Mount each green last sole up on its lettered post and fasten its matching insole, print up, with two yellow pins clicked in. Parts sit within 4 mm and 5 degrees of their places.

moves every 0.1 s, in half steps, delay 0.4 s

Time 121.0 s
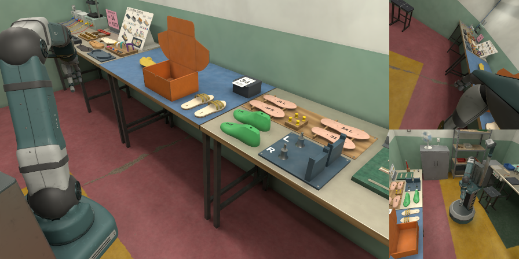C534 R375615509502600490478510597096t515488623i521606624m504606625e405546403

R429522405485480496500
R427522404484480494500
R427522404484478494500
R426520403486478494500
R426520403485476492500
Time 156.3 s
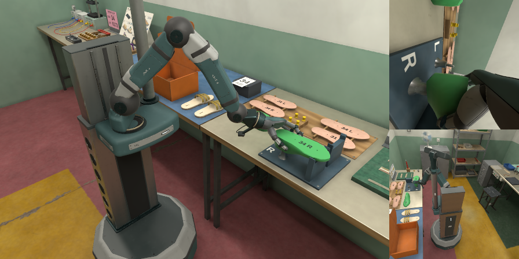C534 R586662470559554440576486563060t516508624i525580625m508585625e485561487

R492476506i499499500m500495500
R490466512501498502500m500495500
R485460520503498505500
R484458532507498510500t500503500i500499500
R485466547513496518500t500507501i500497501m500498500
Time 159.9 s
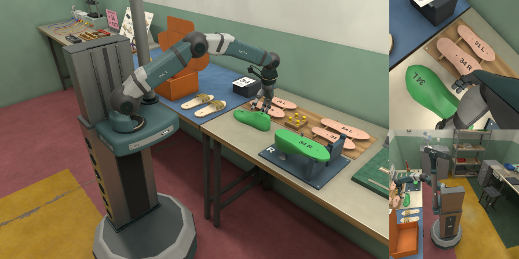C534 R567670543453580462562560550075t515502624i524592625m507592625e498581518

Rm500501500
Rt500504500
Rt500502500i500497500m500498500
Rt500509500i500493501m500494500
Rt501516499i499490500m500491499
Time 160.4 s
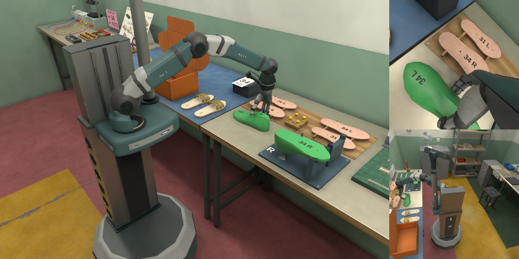C534 R566674542453580462562560550063t515509624i524587625m506588625e498581517

R499500498t501518498i499490500m500491499
R497500493500506500500t501519497i499490499m500491498
R494500483500516500500t501519497i500490499m500491499
R488500470500530500500
R482502458500542500500t501518498
R476502447499552503500
R474502437499560503500
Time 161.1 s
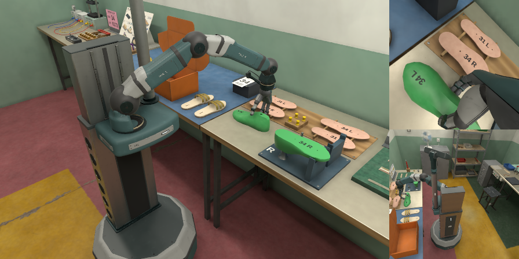C534 R566674542453580463563560549058t515512624i524584625m507585625e497581517

R470502434499564503500
R469502435499566503500
R467502436499566503500
R466502434499566503500
R464502435499566503500
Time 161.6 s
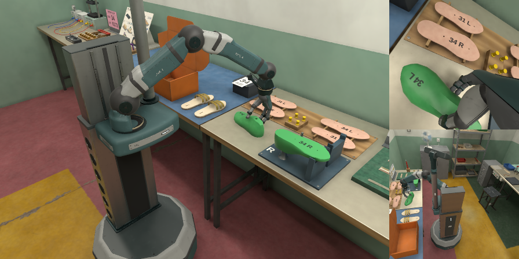C534 R561674531443580484578559521057t515512624i525582625m507585625e494573510

R465502437501564502500t503519498i499494500
R463504438499564503500
R463504438499566503500
R464504440500566504500
R463502442500566504500
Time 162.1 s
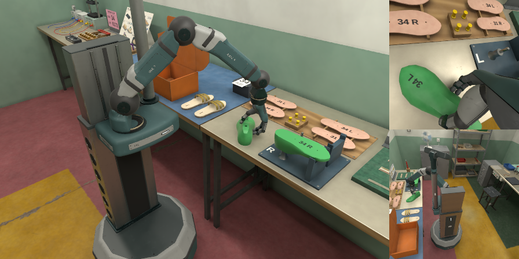C534 R552674516444580520576559473056t514512624i524581625m507585625e487563500

R466504448501558502500
R472504456501550502500
R478504468500536504500
R486504480499524503500
R493502490501512502500
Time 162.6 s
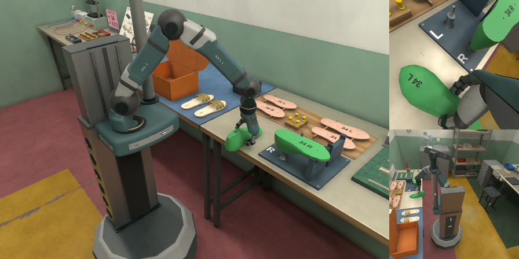C534 R544674501465580549547560435056t515512625i524580625m507584625e479556493

hold
hold
hold
R498504501t500510499i499498500m499496500
R498506501t500499500i500499500m500499500
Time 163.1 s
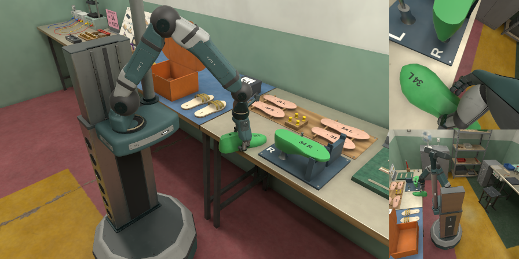C534 R540674494481580557526560424055t516512625i524580625m507584625e474553490

Rt500498500i500502500m500502500
R500502500t500497500i500504500m500505500
R501494497t499492500i500512500m500511500
R502484495500502500500t499492500i500513500m500509500
R505476488500504496500t499494500i500507500m500504500
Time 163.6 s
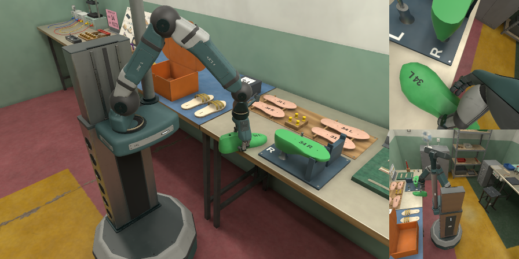C534 R539674494481580557526560424057t516510625i524581625m507583625e475553490

R509470482499508489500t499496500i499504500m500503500
R515466471498516479500
R519464462499524470500
R523466451498528459500
R527472445498532450500
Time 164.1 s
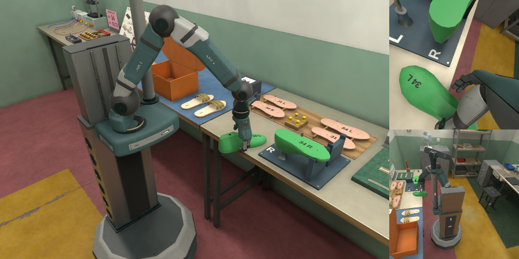C534 R540672493482580557525560424077t516501625i525593625m507593625e473552489

R531476440499536443500
R533480440500536440500
R533482440502534439500
R529486441503530443500
R526488449502524450500
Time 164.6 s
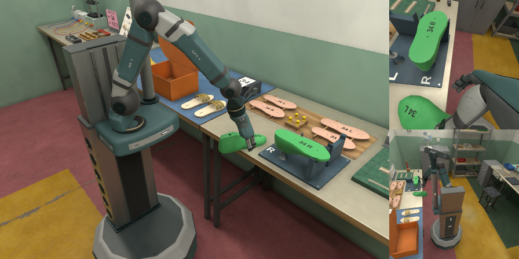C534 R547663482521581555525550417081t515498625i524595625m507595625e462547487

R522492458502518459500
R515496471501512470500
R510496480501508479500
hold
R500500496501502497500
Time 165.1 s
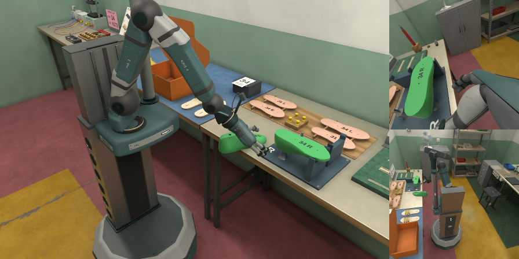C534 R557657467572555543524539411081t515498625i524595625m507595625e462547484

hold
hold
hold
hold
hold
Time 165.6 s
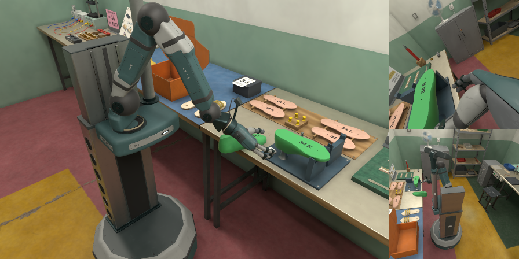C534 R560655462582542538524536410081t515498625i524595625m507595625e466549482

R500502500
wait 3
B497500500
B490500500
B479500500
B467500501
B456500501
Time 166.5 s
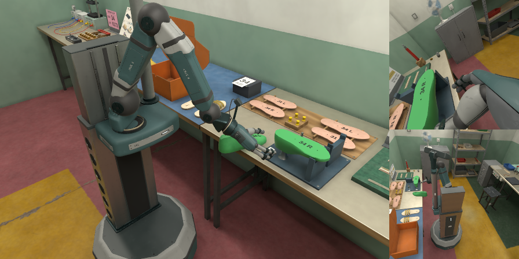C534 R560656462582542538523536410081t515498625i524595625m507595625e466549482

B448500501
B442500501
B436500501
B433500501
B433500502
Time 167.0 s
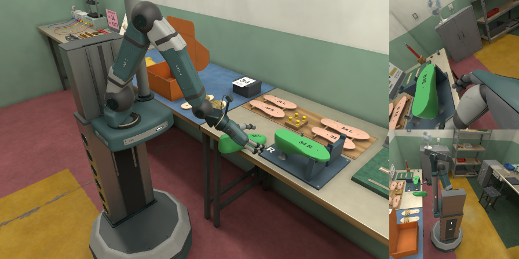C534 R552656472582543538524536410081t515498625i524595625m507595625e458549492

B435500502
B438500501
B444500501
B451500501
B459500501
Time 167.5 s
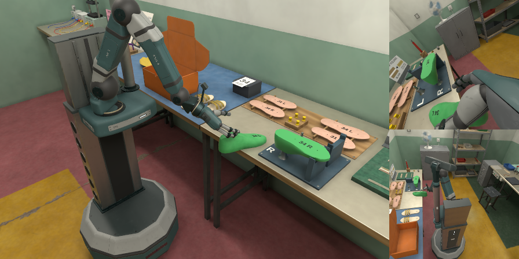C534 R530656499582542539524536410081t515498625i524595625m507595625e436549518

B469500501
B481500500
hold
hold
hold
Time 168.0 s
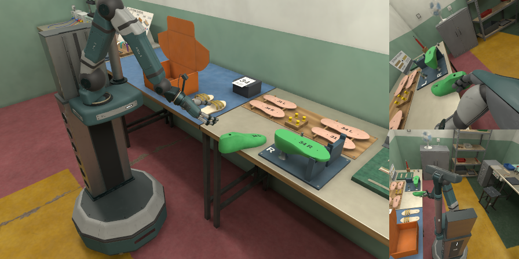C534 R511656521582542539524536410081t515498625i524595625m507595625e417549540

hold
hold
R499506489500502496500
R497512479498506487500
R494518465497510479500
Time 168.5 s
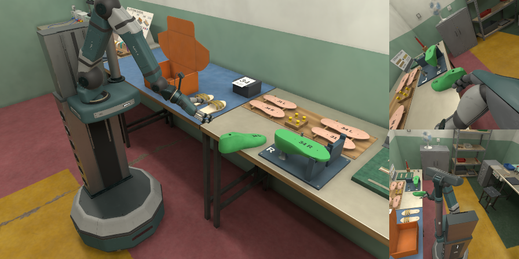C534 R508656525582542539524536410081t515498625i524595625m507595625e414549543

R492528453495512471500
R493538435495516462500
R494544423493520454500
R499552416493520450500
R506558417496518446500
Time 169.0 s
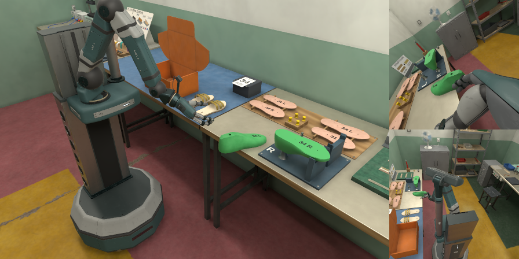C534 R508658521586536535524532408081t515498625i524595625m507595625e419552541

R520564428500512445500
R532568442502506444500
R545570460505500446500
R554568474509494449500
R556554491508490456500
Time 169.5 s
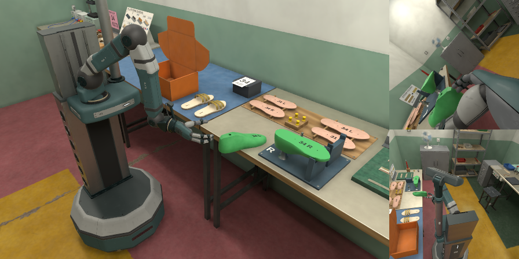C534 R508668501598499519519518404081t515498625i524595625m507595625e441579524

R555540502506488466500
R547522506503490479500
R537508507503492488500
R525498506
R515494504
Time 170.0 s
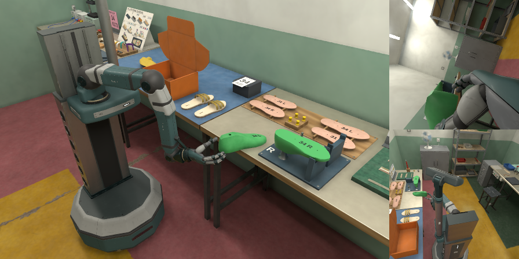C534 R518683492588457519527512404081t515499625i524595625m507595625e453620517

R507494501
R503498501500500500500
hold
hold
R504496500502500499500
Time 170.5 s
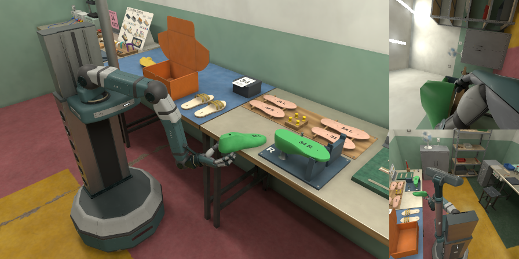C534 R528686494579444524535509407081t515498625i524595625m507595625e455630520

R509494500501498497500
R517490503500498496500
R521486506502496495500
R523482507
R521482507500498500500t500503500i500496500m499496500
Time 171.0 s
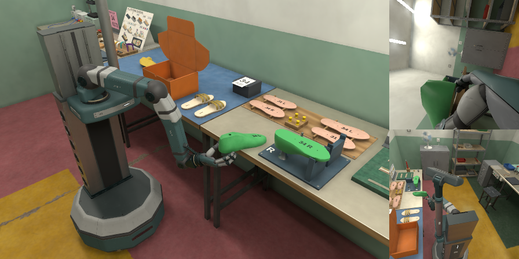C534 R529685494579444524535509407081t515498625i524595625m507595625e455630520

R516486506500498500500
R511490504t500503500i500495500m500495500
Rt500503500i500495500m500495500
R503498501i500495500m500495500
Rt500503500i500495500m500495500
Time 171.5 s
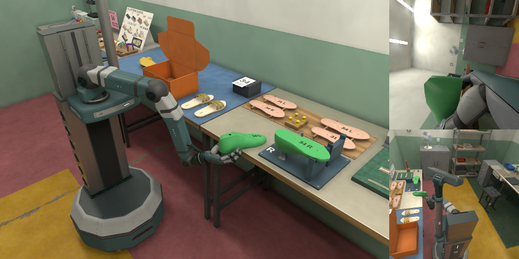C534 R534681496576441526538509408080t515499625i524594625m507595625e455629522

Rt500503500i500495500m500495500
Ri500495500m500495500
Rt500503500i500495500m500501500
Rt500503500i500495500m500501500
Rt500503500i500495500
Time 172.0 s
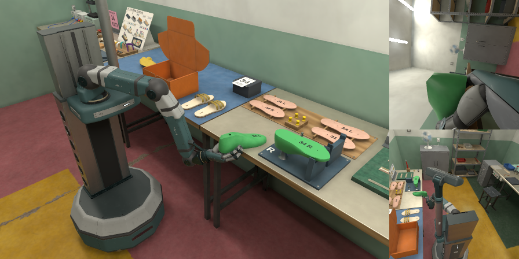C534 R536680496576441526539509408069t515503625i523587625m506587625e456629522

Rt500503500i501500500
Rt500507500i500497500m500496500
Rt501523498i499489499m500488498
Rt502538493i498480497m500481496
Rt503541490i498479495m499480495
Rt503542489i498477495m499479495
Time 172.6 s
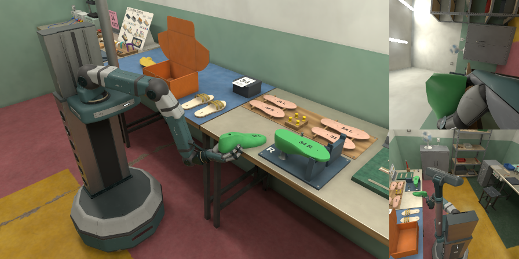C534 R536680496576441526539509408061t515507625i524580626m506586625e456629522

R497496499m499478495
R497488499
R499474498t504542489
R500460500
R501450502495502503500
R505440506489504505500
R510432515478508509500
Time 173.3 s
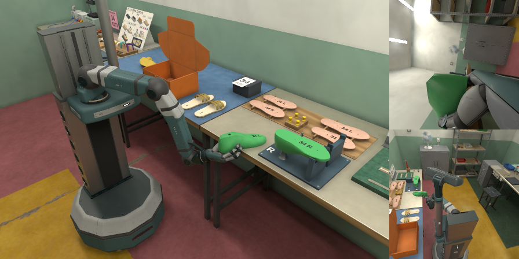C534 R535679496576441526539509408055t514510625i524578625m506583625e456628522

R516430523469512513500
R522430532459514520500
R526430539450518524500
R528436544443518525500
R528442544442518526500
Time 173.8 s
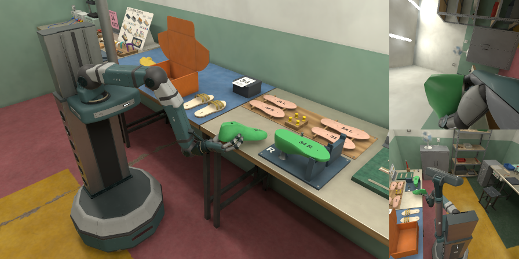C534 R537666498580447528535503406055t513510625i524578625m506583625e455614523

R528452544440516527500t507542489
R526460545439516530500
R523474542440514532500
R523482542437512531500
R522488540437510531500
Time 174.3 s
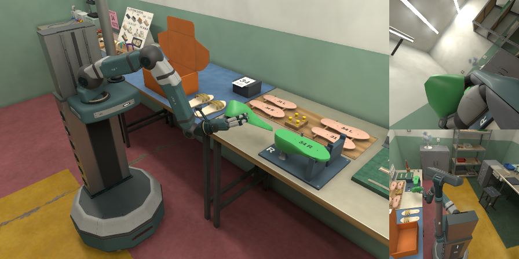C534 R544651508593482531524466409055t513510625i524578625m506583625e452594529

R522492540437508531500
R523494538437506531500
R524494535435504531500t502544489m500481495
R527494529435502531500
R529494524437500531500
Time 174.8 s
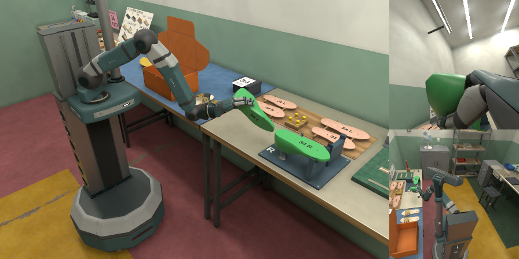C534 R551647518595525517530428437055t517509625i524577625m506581625e447581536

R531498518438498532500
R533498513438496532500
R534498510436494533500t500544489
R535500508436490533500
R534502506437488531500
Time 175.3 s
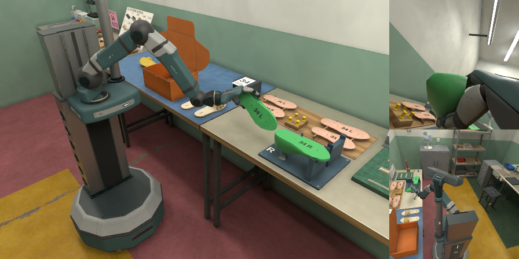C534 R558647525583554490552416483055t518509625i524577625m506581625e444574542

R534504506437486531500
R532504507439484530500
R530502507442482528500
R525502506451482524500t499544489
R521500503462486518500
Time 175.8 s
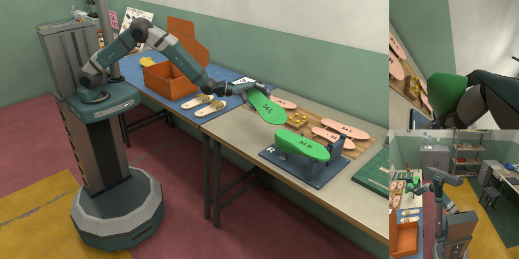C534 R567649526566563459575441530055t518509625i524577625m506581625e444574545

R514500502473488513500
R507498501482492509500
R503496501t498543489
R500496500497498499500
hold
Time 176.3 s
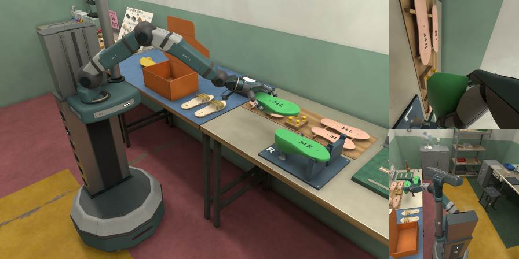C534 R575650526559554440577482561055t518509625i524577625m506581625e447578546

hold
B503500500
B513500500
B527500500
R500500496500500500500 B540500499
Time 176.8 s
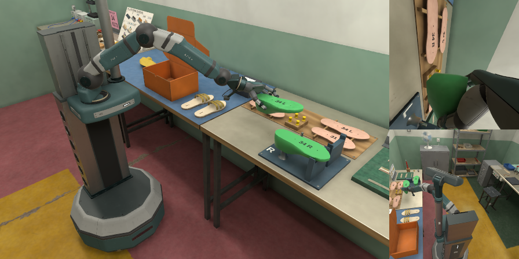C534 R576650526560551438575491565055t516509625i524577625m506581625e448579547

B550500499
B557500499
R500496500 B562500499
B562500498
B560500498
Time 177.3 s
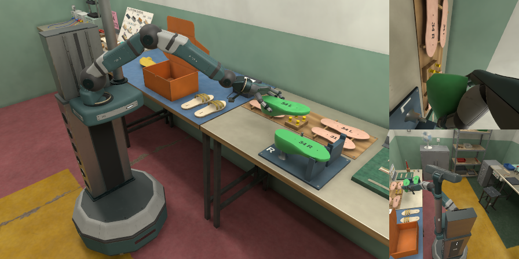C534 R582650518559551438576491565055t516509625i524577625m507582625e454579539

B553500499
B543500499
B532500499
B518500500
hold
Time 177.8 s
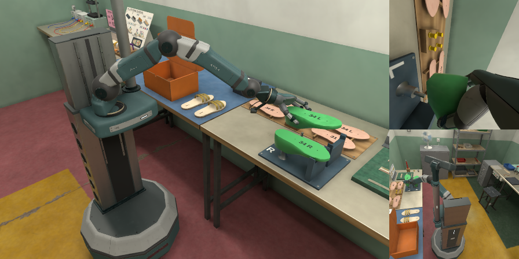C534 R603650493559551438576491565055t516509625i524577625m507582625e475579514

hold
hold
hold
hold
hold
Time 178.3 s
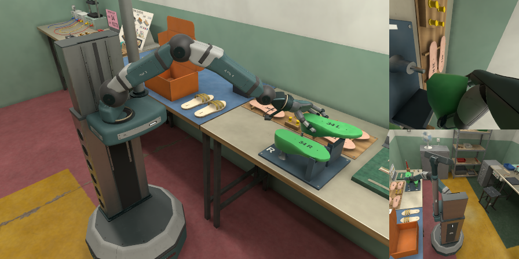C534 R613651481559552438576491564055t516509625i524577625m507582625e485579503

R498496501 B499500500
B492500500
B481500500
B474500500
B477500501
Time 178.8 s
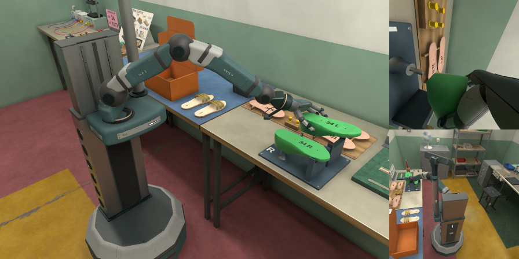C534 R612650482559551438576491564055t516509625i524577625m507582625e484579503

hold
hold
hold
hold
hold
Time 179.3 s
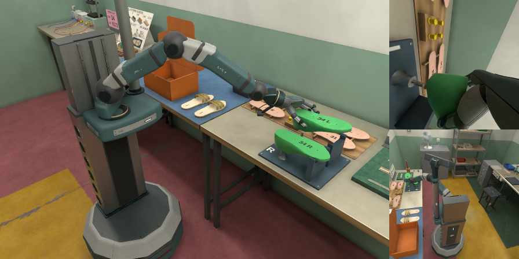C534 R606650490559551438576491565055t516509625i524577625m507582625e479579510

hold
R502500499501500502500
R504502500503502505500
R508508498505502506500
R509514496505502506500
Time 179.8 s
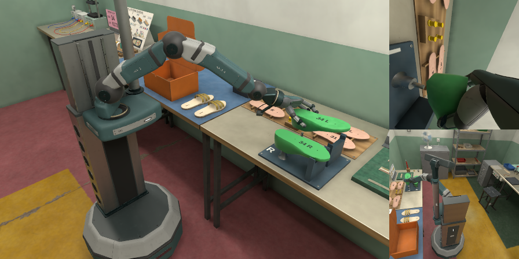C534 R606650490559551438576491565055t516509625i524577625m507582625e478579510

R507514497503502505500
R504512498
R500510500501500502500
R500506500
R498504501
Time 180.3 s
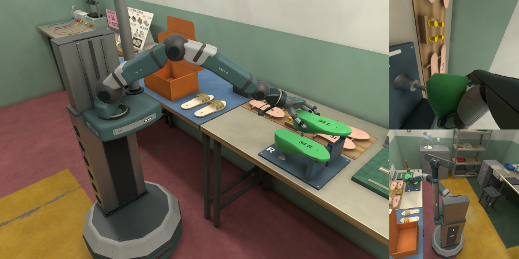C534 R608653489556556439577492563055t516509625i524577625m507582625e480581510

R497502499499500498500
hold
hold
hold
hold
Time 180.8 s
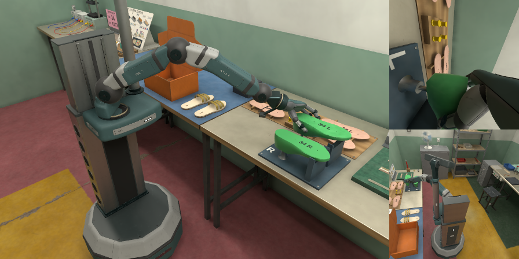C534 R609656489554558439577493563055t515509625i524577625m507582625e481584510

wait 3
R499498498
R497502499
R497510499
R497516499
R499518498
R499516498
R497512499
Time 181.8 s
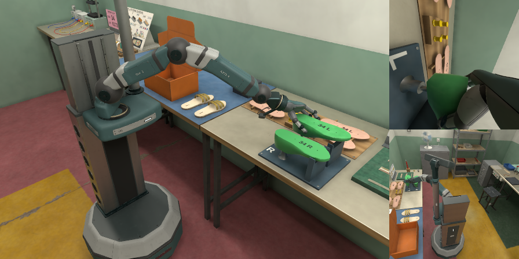C534 R609657489555558439577493563055t515509625i524577625m507582626e481584510

R497508499
hold
hold
R499498498
hold
